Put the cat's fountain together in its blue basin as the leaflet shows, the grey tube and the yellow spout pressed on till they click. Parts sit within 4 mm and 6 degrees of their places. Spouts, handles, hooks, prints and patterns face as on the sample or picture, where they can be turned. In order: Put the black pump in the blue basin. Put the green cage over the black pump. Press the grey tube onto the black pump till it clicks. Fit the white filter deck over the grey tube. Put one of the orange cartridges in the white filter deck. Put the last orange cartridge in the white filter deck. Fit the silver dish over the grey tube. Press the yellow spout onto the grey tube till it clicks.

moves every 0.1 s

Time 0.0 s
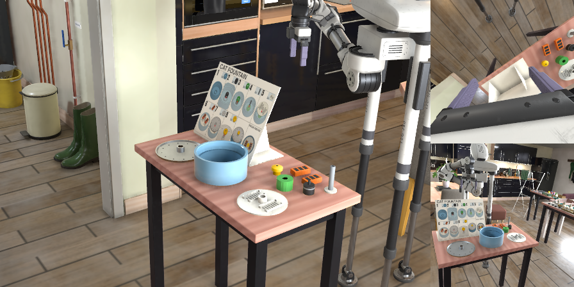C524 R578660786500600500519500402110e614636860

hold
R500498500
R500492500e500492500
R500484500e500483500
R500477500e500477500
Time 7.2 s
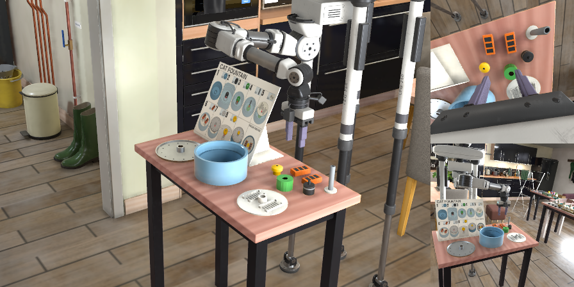C524 R570708702500600500555500416054e506633767

R523531460499498500500
R522531461
R520531464500499500500
R514530474500499500500
R507526486499499500500
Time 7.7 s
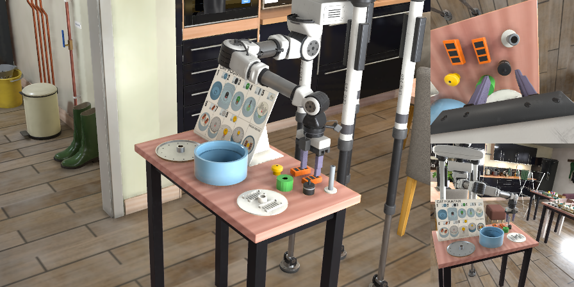C524 R580725686500600501557501418054e517644748

R501515494
R499505498
hold
hold
Re501492500
Re505479497
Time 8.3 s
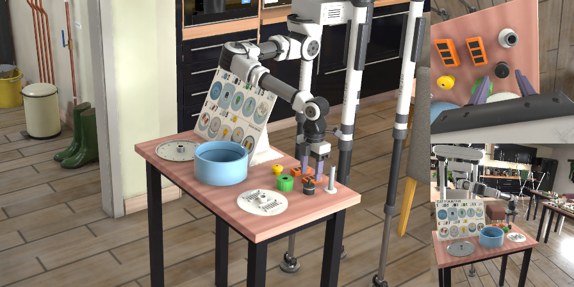C524 R580727685500600500557500418054e518645746

Re510466495
Re512464495
Re515465495
Re517466495
R500499500e518469495
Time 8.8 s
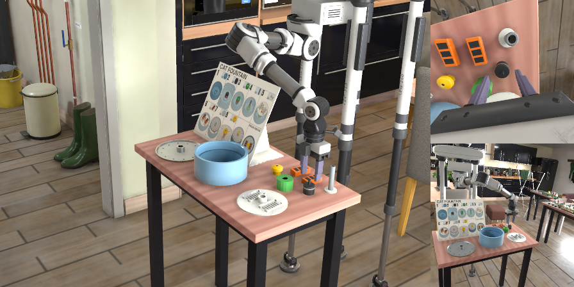C524 R579727685500600500557500418054e525627744

Re514477497
hold
R500500500
hold
hold
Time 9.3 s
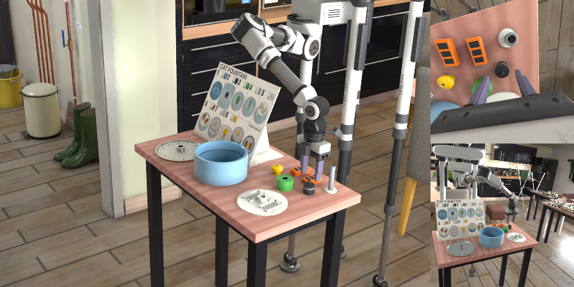C524 R580727685500600500557500418054e529621743

R499502499
R498505499e495509500
R498506499501499499500e492514501
R498505499e493513501
R499505499e497507500
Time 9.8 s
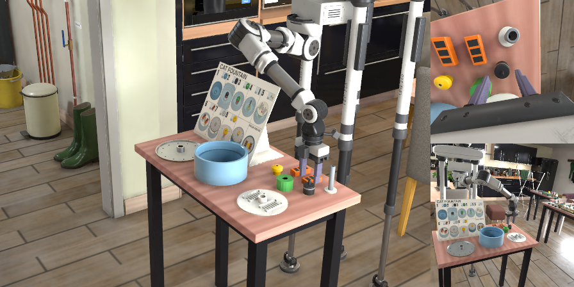C524 R579729684501600501558500418054e526626743

R499506500e499505499
R499511500
R500517500
R500519500
R500518500
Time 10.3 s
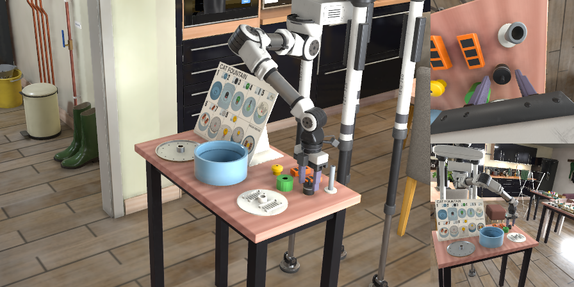C524 R579737684501600501558500418054e526630741

R500512500
R500506500
hold
R500501500
R500500500500500500477
hold
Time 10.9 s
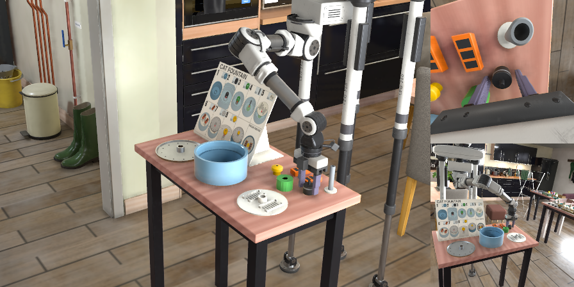C524 R579740684501600501558500418054e527632740

hold
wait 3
R500500500500500500492
hold
hold
R499487500
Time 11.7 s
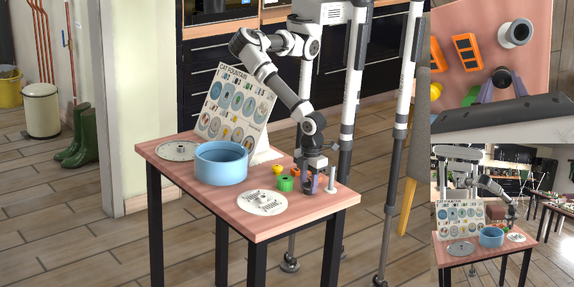C524 R579739685501600501558500418036e527632740

R496473502
R487464506
R477464511e478486527
R463471515e471493534
R454480519e470493539
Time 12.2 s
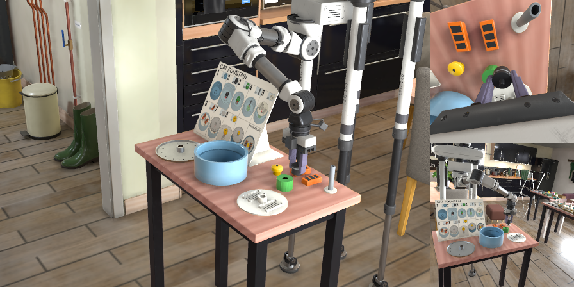C524 R566722690501600501558500418036e518625752

R451485521e469501542
R450487521e472503543
R449488521e478498542
R450487521
R450487521e483500542
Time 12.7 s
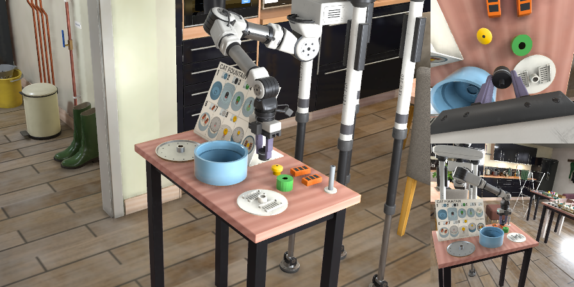C524 R540715701501600500558500418036e505623775

R450488521e483508542
R450488521e487506539
R450489521
R451497521
R454508519
